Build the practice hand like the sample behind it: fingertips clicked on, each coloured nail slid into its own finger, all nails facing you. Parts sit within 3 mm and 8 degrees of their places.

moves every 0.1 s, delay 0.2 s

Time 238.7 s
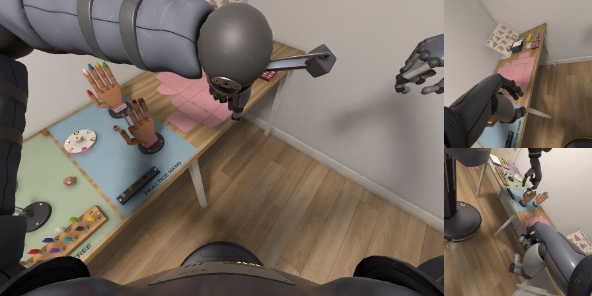C555 R602566333500600500400500508014t517526606i517567608m506543574r490540566l479539560e637539263 L507571325501600502501502400022t515472624i524435626m507435625r490460566l479461560e428524320 E500556

B490500502
B502500506
B514500519
B525501535
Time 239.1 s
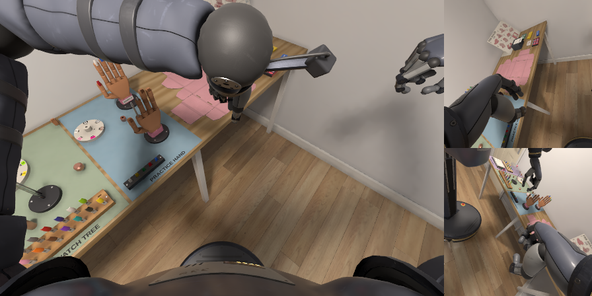C555 R602566333500600500400500508014t517526606i517567608m506543574r490540566l479539560e636539261 L507571325501600503501503400022t515472624i524435626m507435625r490460566l479461560e428524317 E500556

R497501504 L497501504 B534501549
R496501505 B541502559
R497500503 B547503567
B551503572
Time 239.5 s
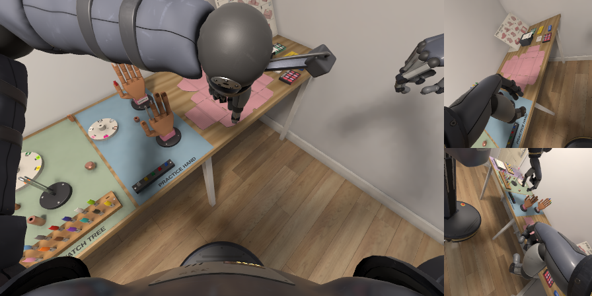C555 R602566333500600500400500508014t517526606i517567608m506543574r490540566l479539560e637539256 L507571325501600502501502400022t515472624i524435626m507435625r490460566l479461560e429523315 E500556

B551503571
L498500500 B549503569
B545503564
B539502554
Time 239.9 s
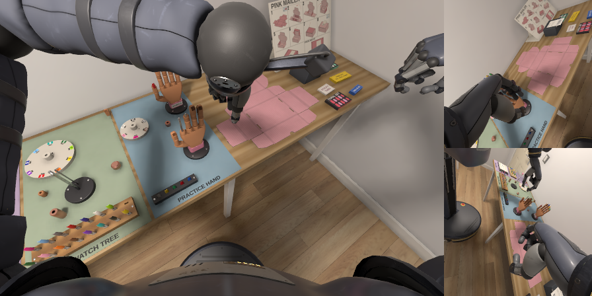C555 R602566333500600500400500508014t517526606i517567608m506543574r490540566l479539560e637539254 L507571325501600502501502400022t515472624i524435626m507435625r490460566l479461560e430523315 E500556

L500499498 B530501541
B520501527
R502499495 L502499496501500500500 B510501513
R502499495 L502499495
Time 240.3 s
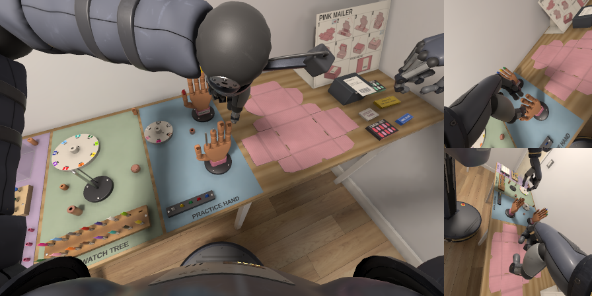C555 R602566333500600499400500508014t517526606i517567608m506543574r490540566l479539560e637539257 L507572325501600502501502400022t515472624i524435626m507435625r490460566l479461560e429523314 E500556

hold
R501499498
hold
hold
